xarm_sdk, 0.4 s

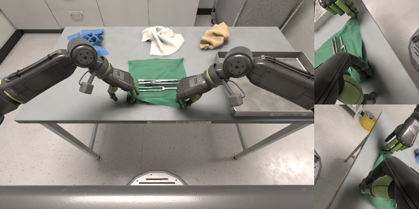R 378 -103 856, 1 0 -100, 1 100 0, 0, tips 14 43 125, 22 48 125, 6 50 127, -10 43 56, -22 42 51. L 420 129 840, -1 17 -99, -9 98 17, 41, tips 15 -19 124, 24 -75 125, 6 -74 125, -10 -41 66, -21 -39 59. Base. Head 0 58. Camera 91 0 1325, 53 0 -85, 0 -100 0
right.set_servo_cartesian([377.8, -102.6, 855.8, 179.9, 0.6, 179.5])
right.set_gripper_position(0)
right.move_thumb(13.5, 43.4, 125.3)
right.move_index(21.6, 48.0, 124.9)
right.move_middle(6.4, 49.7, 126.7)
right.move_ring(-10.0, 43.1, 55.8)
right.move_little(-22.0, 42.2, 50.7)
left.set_servo_cartesian([420.1, 129.5, 840.1, 170.4, 0.2, -174.9])
left.set_gripper_position(360)
left.move_thumb(15.4, -18.8, 124.0)
left.move_index(23.6, -74.6, 125.1)
left.move_middle(6.4, -74.3, 124.8)
left.move_ring(-9.6, -40.5, 66.4)
left.move_little(-21.4, -39.3, 59.4)
base.move(0.0, 0.0, 0.0)
head.move(-0.1, 58.0)

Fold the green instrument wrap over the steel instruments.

right.set_servo_cartesian([377.9, -102.6, 855.8, 179.9, 0.6, 179.5])
right.move_thumb(19.0, 76.6, 110.4)
right.move_index(19.2, 33.8, 118.6)
right.move_middle(4.4, 33.8, 117.2)
right.move_ring(-10.4, 42.7, 55.7)
right.move_little(-21.4, 41.3, 51.4)
left.set_servo_cartesian([395.8, 132.7, 839.9, 170.3, 0.1, -174.9])
left.set_gripper_position(359)
left.move_thumb(15.4, -18.9, 123.9)
left.move_index(23.5, -73.6, 126.0)
left.move_middle(6.4, -74.3, 125.6)
left.move_ring(-9.6, -40.5, 66.6)
left.move_little(-21.2, -39.3, 59.5)
base.move(0.1, 0.0, 0.0)
